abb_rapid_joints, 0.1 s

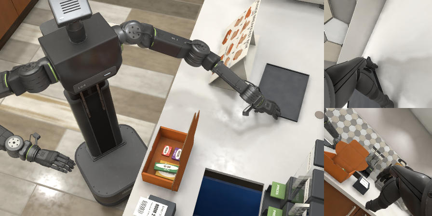R joints 106 116 -132 138 150 -12 -89, 364 -260 1092, 50 41 -76, 59 49 65, 62, tips 13 2 105, 18 76 105, 4 77 105, -10 77 102, -23 78 91. L joints 42 53 -44 47 31 -50 31, 536 637 903, -20 28 -94, -82 -57 0, 81, tips 13 11 103, 18 -89 104, 3 -90 105, -11 -90 103, -23 -87 86. Torso joints 831. Base. Camera 1073 -237 2323, -49 28 -83, 54 84 -3
T_ROB_R: MoveAbsJ [106.4,116.5,-132.0,138.1,150.1,-12.2,-88.7], vmax, fine, tool0;
T_ROB_R: g_MoveTo 61.8;
T_ROB_R: Set_thumb [12.5,2.0,104.5];
T_ROB_R: Set_index [17.9,76.0,105.3];
T_ROB_R: Set_middle [3.5,76.8,104.8];
T_ROB_R: Set_ring [-10.3,77.0,102.3];
T_ROB_R: Set_little [-23.3,78.1,90.5];
T_ROB_L: MoveAbsJ [42.1,53.5,-43.5,46.8,30.7,-49.8,30.7], vmax, fine, tool0;
T_ROB_L: g_MoveTo 80.6;
T_ROB_L: Set_thumb [13.1,11.0,103.0];
T_ROB_L: Set_index [17.9,-88.9,104.3];
T_ROB_L: Set_middle [3.5,-89.8,105.1];
T_ROB_L: Set_ring [-10.8,-89.8,102.6];
T_ROB_L: Set_little [-23.1,-87.4,86.0];
Set_torso [830.6];
Set_base [0.0,0.0,0.0];

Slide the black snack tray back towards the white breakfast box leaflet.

T_ROB_R: Set_thumb [12.6,2.1,105.0];
T_ROB_R: Set_index [17.9,76.2,105.3];
T_ROB_R: Set_middle [3.6,76.7,104.8];
T_ROB_R: Set_ring [-10.4,77.6,102.3];
T_ROB_R: Set_little [-23.4,78.3,91.1];
T_ROB_L: MoveAbsJ [44.9,51.8,-42.9,38.5,30.5,-48.1,29.1], vmax, fine, tool0;
T_ROB_L: Set_index [17.9,-89.1,104.5];
T_ROB_L: Set_middle [2.3,-89.7,105.1];
T_ROB_L: Set_ring [-10.8,-89.6,102.7];
T_ROB_L: Set_little [-23.4,-88.4,85.2];
